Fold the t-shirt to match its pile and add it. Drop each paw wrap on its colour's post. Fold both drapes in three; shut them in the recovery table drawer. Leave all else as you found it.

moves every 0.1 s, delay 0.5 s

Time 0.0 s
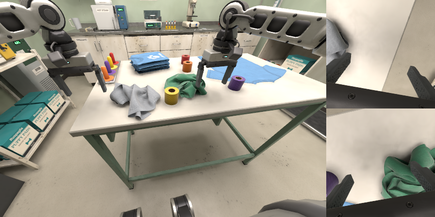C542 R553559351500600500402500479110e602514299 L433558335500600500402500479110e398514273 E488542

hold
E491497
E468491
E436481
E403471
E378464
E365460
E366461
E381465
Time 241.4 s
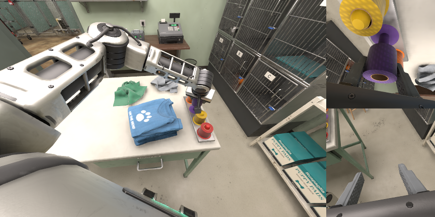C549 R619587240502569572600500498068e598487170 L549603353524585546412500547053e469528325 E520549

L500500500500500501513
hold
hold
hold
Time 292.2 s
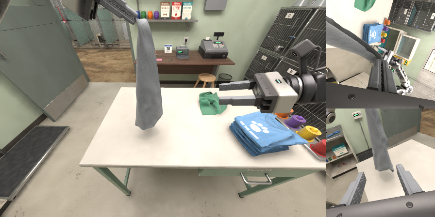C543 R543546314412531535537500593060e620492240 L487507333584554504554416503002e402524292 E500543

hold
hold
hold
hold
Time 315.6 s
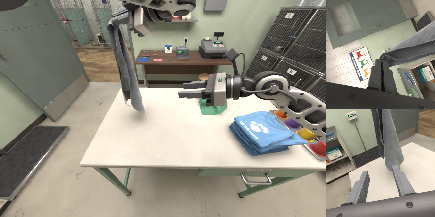C543 R516553330413532538540500592045e618560265 L465508360413522544492582444002e456488292 E500543

R468509520
R476508515500502500500
R486505510
R494502505
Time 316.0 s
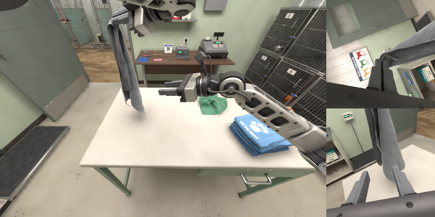C543 R500558339414532540542500591045e605566278 L465508360413522544492582444002e456488292 E500543

hold
hold
hold
hold
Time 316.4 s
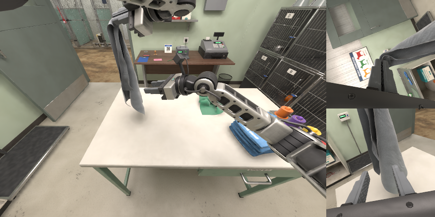C543 R487561347415532542545500589045e591570287 L465508360413522544492582444002e456488292 E500543

R501500500
R501501500
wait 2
R496500500500496501491
R492500501500492501500
R487500502501489501500
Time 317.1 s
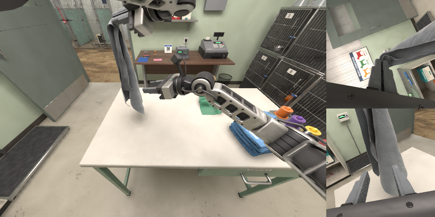C543 R486561348415532543545500589045e589570287 L465508360413522544492582444002e456488292 E500543

R483500503501486502500
R481500503501485502500
R481499503501486502500
R480500502500488502500
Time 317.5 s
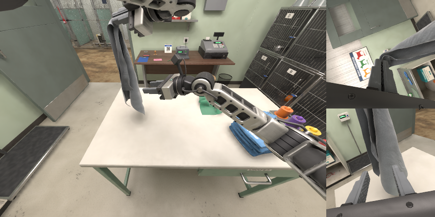C543 R486562348414531541543500590043e589570288 L465508360413522544492582444002e456488292 E500543

R480502501500492501500
R484503501501496501500
R489504501
R494503501
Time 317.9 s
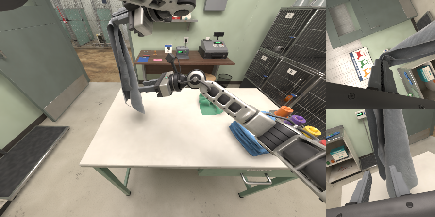C543 R479562349407529524525500597036e583568292 L465508360413522544492582444002e456488292 E500543

hold
hold
hold
R498500500
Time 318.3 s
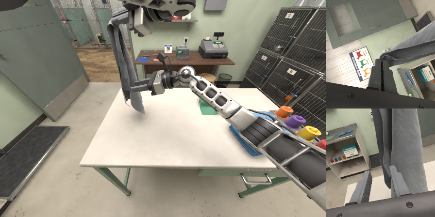C543 R471562350404527512512500599036e573568295 L465508360413522544492582444002e456488292 E500543

R495501500
R492502500
R490502500
R489502500
R489503500
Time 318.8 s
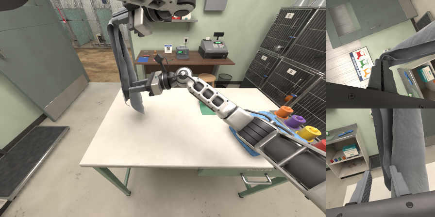C543 R469563350404526512512500599036e572569295 L465508360413522544492582444002e456488292 E500543

R489503500
R489502500
R491502501
R494501500
